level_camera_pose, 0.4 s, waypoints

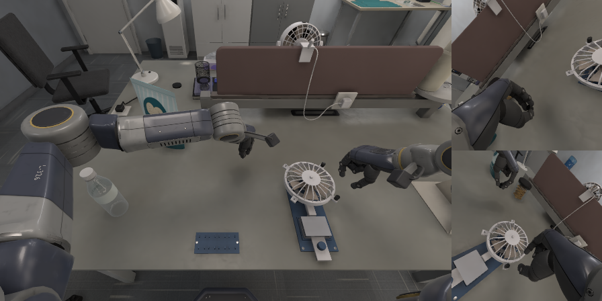R 338 450 300, 0 100 0, -42 0 91, 13, tips 16 27 125, 15 67 126, 7 43 74, -10 40 66, -22 39 60. L 59 474 418, 0 100 0, -41 0 -91, 4, tips 15 -36 124, 24 -55 125, 6 -53 125, -10 -42 56, -22 -42 51. Base. Head 0 48. Camera 622, 0 74 67, 100 0 0
R584612325500600500458500591013t500500500i500500500m500500500r500500500l500500500 L515619355500600500459500409004t500500500i500500500m500500500r500500500l500500500 B500500500 E500500

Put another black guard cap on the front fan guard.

L515619355500600500459500409000t501491497i499506498m500503499l501500501 B493406500 E499500
